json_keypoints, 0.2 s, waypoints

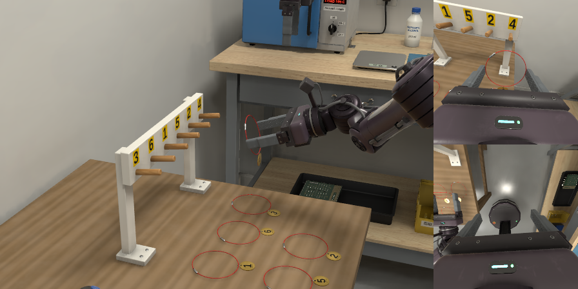R 509 -59 336, 0 0 -100, 0 -100 0, 110. L 534 196 167, 94 -4 -34, -3 -100 5, 90. Camera 307 1376 667, 24 -88 -40, -96 -27 0
{"right": {"points": [508.6, -59.3, 456.0, 508.6, 5.5, 335.9, 508.5, -124.5, 336.1]}, "left": {"points": [421.9, 201.3, 207.9, 533.0, 141.2, 169.2, 535.9, 251.4, 164.0]}}

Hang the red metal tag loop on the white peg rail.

{"right": {"points": [508.2, -59.5, 456.2, 508.3, 5.5, 336.2, 508.2, -124.5, 336.2]}, "left": {"points": [438.7, 199.5, 198.9, 553.2, 138.3, 178.0, 559.6, 245.6, 175.2]}}
